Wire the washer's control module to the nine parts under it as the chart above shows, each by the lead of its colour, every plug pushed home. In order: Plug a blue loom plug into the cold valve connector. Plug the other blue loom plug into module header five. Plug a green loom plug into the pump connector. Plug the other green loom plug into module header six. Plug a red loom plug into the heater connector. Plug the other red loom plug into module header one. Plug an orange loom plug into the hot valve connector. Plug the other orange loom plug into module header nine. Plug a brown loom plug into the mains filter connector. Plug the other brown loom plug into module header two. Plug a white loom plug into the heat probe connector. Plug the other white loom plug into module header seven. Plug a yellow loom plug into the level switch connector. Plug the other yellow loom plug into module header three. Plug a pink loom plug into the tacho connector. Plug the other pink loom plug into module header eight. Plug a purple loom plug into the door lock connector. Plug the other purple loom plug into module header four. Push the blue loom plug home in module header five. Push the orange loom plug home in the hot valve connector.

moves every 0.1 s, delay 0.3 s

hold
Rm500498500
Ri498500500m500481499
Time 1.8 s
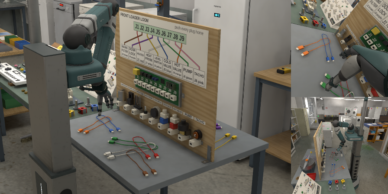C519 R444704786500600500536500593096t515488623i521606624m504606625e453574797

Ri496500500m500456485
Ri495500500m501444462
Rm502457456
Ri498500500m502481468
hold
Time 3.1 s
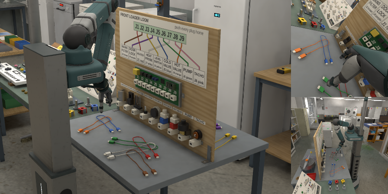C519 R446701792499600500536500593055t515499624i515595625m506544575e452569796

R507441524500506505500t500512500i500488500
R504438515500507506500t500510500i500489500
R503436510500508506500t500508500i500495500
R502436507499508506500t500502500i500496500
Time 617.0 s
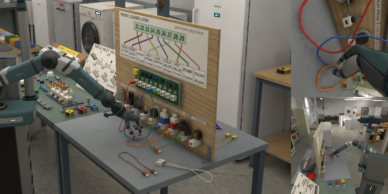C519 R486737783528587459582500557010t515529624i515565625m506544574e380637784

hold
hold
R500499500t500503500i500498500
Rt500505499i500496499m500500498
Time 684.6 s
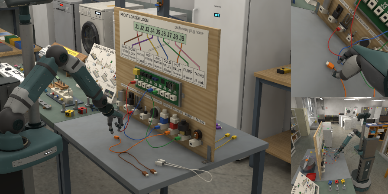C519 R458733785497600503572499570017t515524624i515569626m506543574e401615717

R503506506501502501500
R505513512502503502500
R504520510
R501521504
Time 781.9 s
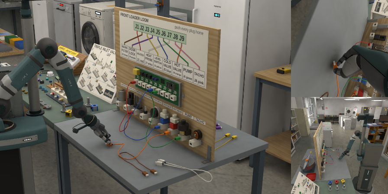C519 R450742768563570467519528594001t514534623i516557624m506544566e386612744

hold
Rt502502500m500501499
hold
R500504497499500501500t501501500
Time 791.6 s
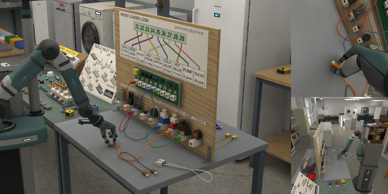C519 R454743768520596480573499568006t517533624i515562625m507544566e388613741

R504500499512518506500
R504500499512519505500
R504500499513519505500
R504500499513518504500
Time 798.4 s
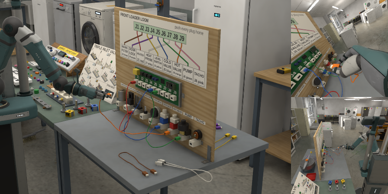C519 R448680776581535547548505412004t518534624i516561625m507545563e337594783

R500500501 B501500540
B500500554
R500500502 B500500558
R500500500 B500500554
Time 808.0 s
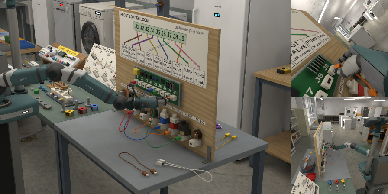C519 R525683768588497547547500412004t514535624i517561625m507545562e386651781

R498499499i501483494
R498499499t503515495i502484494
hold
Ri503484495
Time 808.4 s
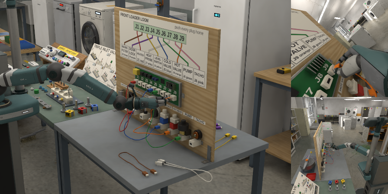C519 R525683768588497547547500412004t514534624i516561625m507545562e386651781

Rt502515495
Ri502485495
hold
hold
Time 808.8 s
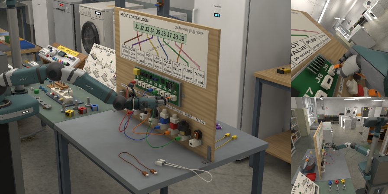C519 R524683768588497547547500412004t514534624i516561625m507545562e386650781

hold
hold
hold
hold
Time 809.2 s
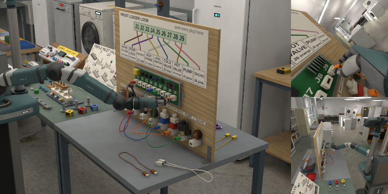C519 R524683768588497547547500412004t514534624i515561626m507545562e386650781

hold
R499499499499500503500
R498498499499500506500
R498497499499500508500
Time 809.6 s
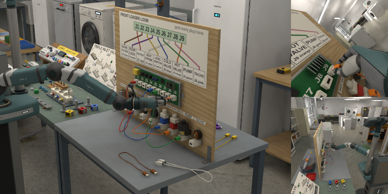C519 R524683768588497547547500412004t514534624i515561626m507545562e386650781

R499498499498500510500
R500498499498500509500
R500498499498500507500
R500498500499500504500
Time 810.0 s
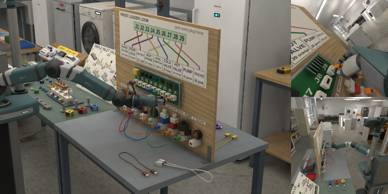C519 R524683767588506547547503412004t514534624i515561626m507545562e385646781

R499499500499500502500
hold
hold
R500500500
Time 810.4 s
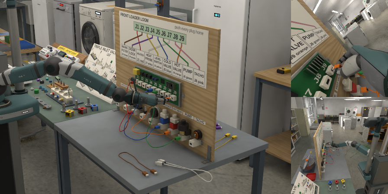C519 R524682767587514547547506412004t514534624i515561626m507545562e383643781

hold
R501500501
R502500502
R502500502
R502500501
R501499501500500500500
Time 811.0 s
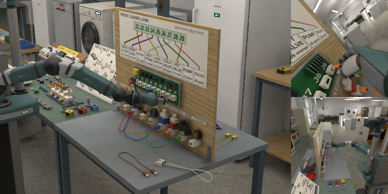C519 R524683767587515547547505412004t514534624i515561626m507545562e383643781

R501499501
hold
R501500501
hold
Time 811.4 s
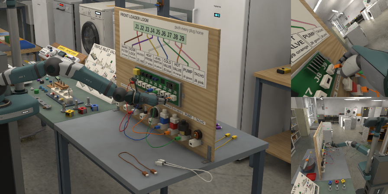C519 R524683768587515547547506412004t514534624i515561626m507545562e384644781

hold
R501500501t502517495i503483494
R502500501
R502500501499500499500
R502501502498500498500t503517494i503482494
R502501502497500498500
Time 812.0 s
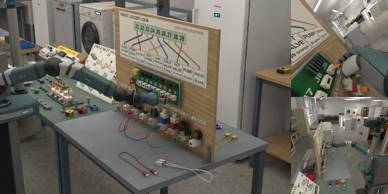C519 R525682768587515547547506412004t514534624i515561626m507545562e384644781

R502500501497500498500
hold
hold
hold
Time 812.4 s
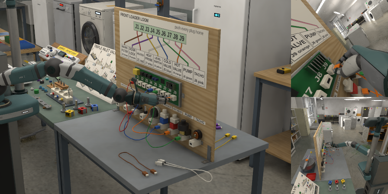C519 R525682768587515547548502412004t514534624i516561626m507545562e384645781

R502501502498500499500t503519493i503480492
R502501502497499498500t503521493i504479492
R502501502497499497500
R503501502497500498500
R503501503498500498500t502521492i501478491
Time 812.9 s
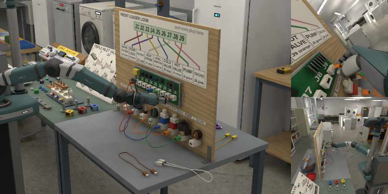C519 R525682768587514547548500412004t514534624i516561626m507545562e384646781

R504500503
hold
R503501503499500500500
hold
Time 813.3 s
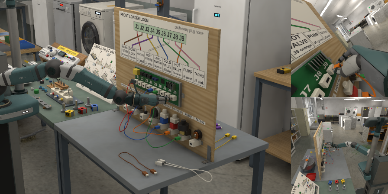C519 R525683768587514547548495412004t515534624i519561626m507545562e385647781

hold
hold
hold
hold
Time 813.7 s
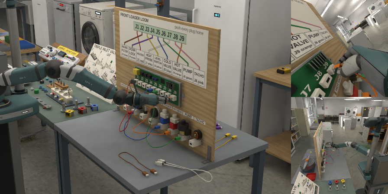C519 R525682768587514547548494412003t514535624i515561626m507545562e385647781

hold
R503501503502500501500
R503501503503500502500
R503501503503500503500
R503501503504500503500
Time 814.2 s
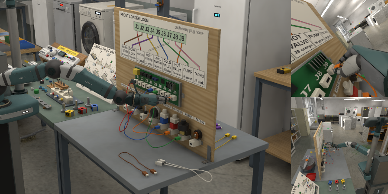C519 R525682768587513547548494412003t514535624i515561626m507545562e385647781

R504501503504500503500
R504501503503500502500
R503501502502500502500
hold
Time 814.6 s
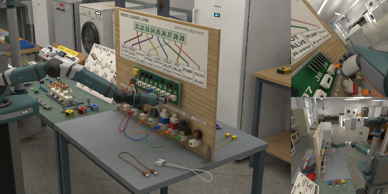C519 R525682768587514547548500412003t514535624i515561626m507545562e384646781

hold
hold
hold
hold
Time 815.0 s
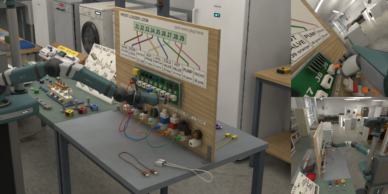C519 R525682768587515548547504412003t514535624i515561626m507545562e384645781

R503502503501500500500
Rt504527489i505472488
Rt505529488i506471487
R504501503500500501500i506470486
hold
R504502503501500501500
R505502504
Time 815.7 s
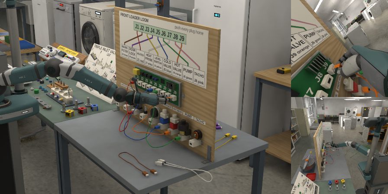C519 R525682768587514548547505412003t514535624i516561626m507545562e384645781

hold
hold
hold
hold
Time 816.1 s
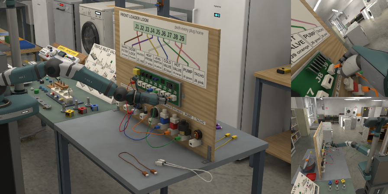C519 R525682769587515548547506412003t514535624i515561626m507545562e384646781

Rt505533484i507467483
Rt506536482i508464481
Ri508463480
R505502504499499500500
R506502504t506536482
R506502505
R506502505
R507502505
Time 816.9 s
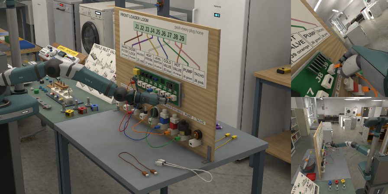C519 R526682769587515548548506412003t514535624i515561626m507545562e384646781

hold
hold
hold
Rt507540478i509459476
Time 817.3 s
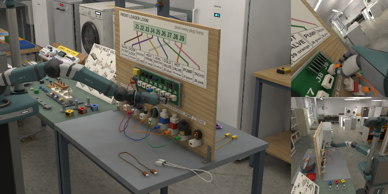C519 R526682769587515548548506412003t514535624i515561626m507545562e385646781

Rt508543475i510457473
R507503505t508544474i510456472
R508503505
R508503506
R509503507
R510503507
hold
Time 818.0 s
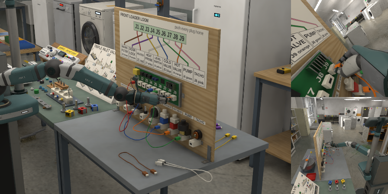C519 R526682769586515548548506412002t513536624i515561626m507545562e385647781

hold
R507503505
hold
hold
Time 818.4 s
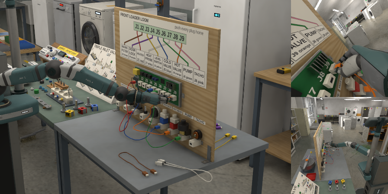C519 R527682770586515548548506412002t513537623i515562626m507545562e385648782

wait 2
R505503503t508538480i509459477
R503503501t507532485i507465483
R501503501t506526489i506470487
R500503500500500500500t505525490i505472488
Rt504518493i504479492m500500502
R500502501500500500500t502504498i501493497m500497505
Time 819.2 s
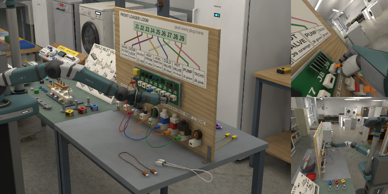C519 R527682770586515548548506412002t513536624i515562626m507545562e385647782

R500502501t501493500i499502499m499498510
Rt501492501i499503500m499500509
Rt501492501i499503500m499501509
Rt500496501m500502507
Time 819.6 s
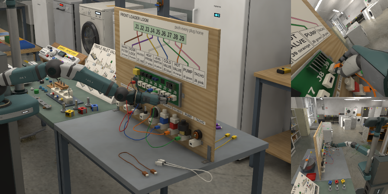C519 R526682770586515548548505412003t514535624i516563626m507544564e385647782

Rt500499500m500501506
Rm500501505
Ri500499500
hold
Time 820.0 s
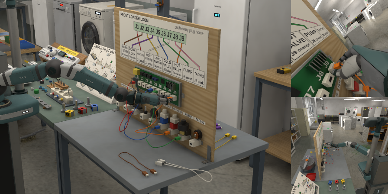C519 R526683770586515548548505412012t515527624i515567626m506543573e385647782

hold
R489497492500501500500
R474495484500502500500t500496500i500504500m500502502
R458495480498503502500m500501500
R448493482496503505500i500503500m500500498
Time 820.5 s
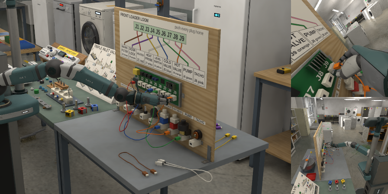C519 R526683770586515548548506412012t515528624i515566626m506543576e385647782

R445489500491499512500
R445485520485494519500m500499498
R445483530483491523500m500499498
R447482532483488523500
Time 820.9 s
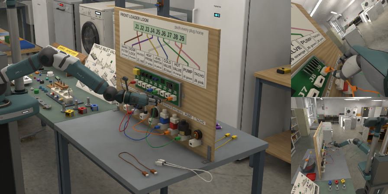C519 R510681762588519544544505410018t515524624i515570626m506545577e376628779

R454483534483486523500m500500499
R462485537484484522500
R473485543485482521500
R483485547485480520500
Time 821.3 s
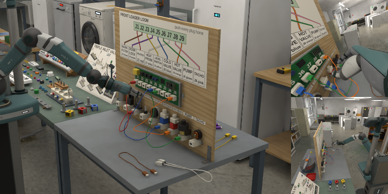C519 R489676771575549545551500414018t515524624i515570626m506544575e357605785

R490486551486478519500
R493487553487477518500
R493488553488477516500
R492489551489478515500
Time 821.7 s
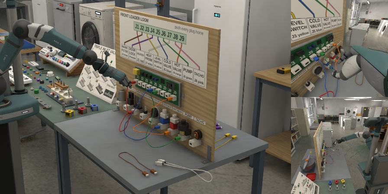C519 R473670789539581544573501432018t515524624i515570626m506544574e347598790

R492490542491481512500
R494493531494486509500
R496496517497492505500
R498499507
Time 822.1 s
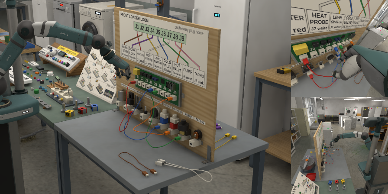C519 R469666811504593535590512458018t515524624i515570626m506544574e351601796

hold
hold
hold
hold
